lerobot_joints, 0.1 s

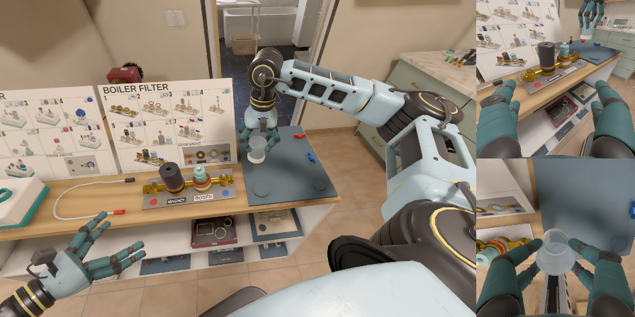R joints 84 63 -76 110 -90 99 -18, 450 -268 157, 0 0 -100, -42 -91 0, 36, tips 19 -26 130, 19 26 130, -19 27 131, -19 -27 130. L joints -28 17 15 135 83 -67 30, 380 146 99, 50 -81 -31, -85 -52 0, 112, tips 19 66 131, 19 -66 131, -19 -66 131, -19 66 131. Torso joints 698. Base. Head -27 49. Camera 122 -36 545, 59 -30 -75, -45 -89 0
{"right_j1.pos": 84.4, "right_j2.pos": 62.5, "right_j3.pos": -75.9, "right_j4.pos": 109.6, "right_j5.pos": -89.7, "right_j6.pos": 99.3, "right_j7.pos": -18.2, "right_grip.pos": 32, "right_thumb_x.pos": 19.1, "right_thumb_y.pos": -25.9, "right_thumb_z.pos": 130.0, "right_index_x.pos": 18.6, "right_index_y.pos": 26.3, "right_index_z.pos": 130.4, "right_middle_x.pos": -18.6, "right_middle_y.pos": 26.6, "right_middle_z.pos": 130.6, "right_ring_x.pos": -18.6, "right_ring_y.pos": -26.7, "right_ring_z.pos": 130.4, "left_j1.pos": -27.9, "left_j2.pos": 16.8, "left_j3.pos": 15.1, "left_j4.pos": 134.9, "left_j5.pos": 82.8, "left_j6.pos": -66.8, "left_j7.pos": 30.5, "left_grip.pos": 100, "left_thumb_x.pos": 18.6, "left_thumb_y.pos": 66.1, "left_thumb_z.pos": 131.0, "left_index_x.pos": 18.6, "left_index_y.pos": -66.1, "left_index_z.pos": 131.0, "left_middle_x.pos": -18.6, "left_middle_y.pos": -66.1, "left_middle_z.pos": 131.0, "left_ring_x.pos": -18.6, "left_ring_y.pos": 66.1, "left_ring_z.pos": 131.0, "t1.pos": 698.0, "forward.pos": 0.0, "left.pos": 0.0, "turn_left.pos": 0.0, "pan.pos": -26.9, "tilt.pos": 48.8}

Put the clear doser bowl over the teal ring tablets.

{"right_j1.pos": 84.8, "right_j2.pos": 62.3, "right_j3.pos": -75.0, "right_j4.pos": 114.1, "right_j5.pos": -87.8, "right_j6.pos": 100.5, "right_j7.pos": -25.3, "right_grip.pos": 19, "right_thumb_x.pos": 18.7, "right_thumb_y.pos": -14.0, "right_thumb_z.pos": 127.0, "right_index_x.pos": 18.6, "right_index_y.pos": 6.8, "right_index_z.pos": 124.4, "right_middle_x.pos": -18.6, "right_middle_y.pos": 6.0, "right_middle_z.pos": 124.1, "right_ring_x.pos": -18.6, "right_ring_y.pos": -6.2, "right_ring_z.pos": 124.4, "left_j1.pos": -27.9, "left_j2.pos": 16.8, "left_j3.pos": 15.1, "left_j4.pos": 134.9, "left_j5.pos": 82.8, "left_j6.pos": -66.8, "left_j7.pos": 30.5, "left_grip.pos": 100, "left_thumb_x.pos": 18.6, "left_thumb_y.pos": 66.1, "left_thumb_z.pos": 131.0, "left_index_x.pos": 18.6, "left_index_y.pos": -66.2, "left_index_z.pos": 131.0, "left_middle_x.pos": -18.6, "left_middle_y.pos": -66.2, "left_middle_z.pos": 131.0, "left_ring_x.pos": -18.6, "left_ring_y.pos": 66.2, "left_ring_z.pos": 131.0, "t1.pos": 698.0, "forward.pos": 0.0, "left.pos": 0.1, "turn_left.pos": 0.0, "pan.pos": -26.9, "tilt.pos": 48.8}
